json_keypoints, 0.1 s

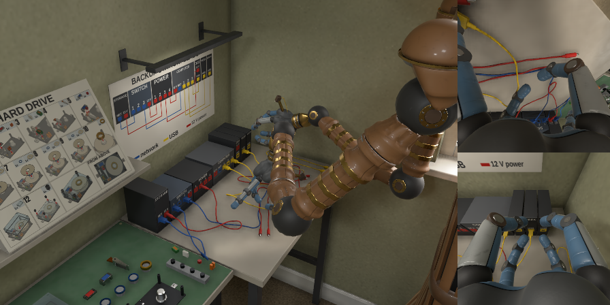R 762 -307 168, 89 -1 -45, -32 -70 -63, 42, tips 0 -31 179, 31 0 179, 0 31 179, -31 0 179. L 574 12 47, 10 27 -96, -94 35 0, 27, tips 0 23 163, 146 0 157, 0 -24 163, -146 0 157. Base. Camera -11 1209 1011, 45 -74 -49, -85 -52 0
{"right": {"points": [655.1, -306.2, 221.7, 772.5, -285.3, 187.8, 752.4, -329.2, 148.4], "thumb": [0.0, -30.9, 179.0], "index": [31.2, 0.0, 179.1], "middle": [0.1, 31.0, 178.7], "ring": [-30.9, 0.4, 178.6]}, "left": {"points": [562.7, -20.2, 161.6, 552.3, 20.8, 46.9, 596.5, 4.2, 46.7], "thumb": [0.0, 23.2, 163.4], "index": [146.1, -0.1, 157.3], "middle": [-0.3, -23.5, 163.0], "ring": [-146.2, 0.2, 157.4]}, "base": [0.0, 0.0, 0.000]}

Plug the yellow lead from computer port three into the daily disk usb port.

{"right": {"points": [655.3, -306.0, 221.6, 772.7, -285.1, 187.8, 752.5, -329.0, 148.3], "thumb": [0.0, -30.6, 179.1], "index": [31.3, 0.0, 179.1], "middle": [0.1, 31.2, 178.7], "ring": [-30.6, 0.4, 178.6]}, "left": {"points": [563.1, -18.1, 158.0, 553.2, 22.5, 43.1, 597.2, 6.0, 43.0], "thumb": [0.0, 23.2, 163.5], "index": [146.1, -0.1, 157.9], "middle": [-0.3, -23.4, 163.1], "ring": [-146.3, 0.2, 157.7]}, "base": [0.2, 0.0, 0.000]}
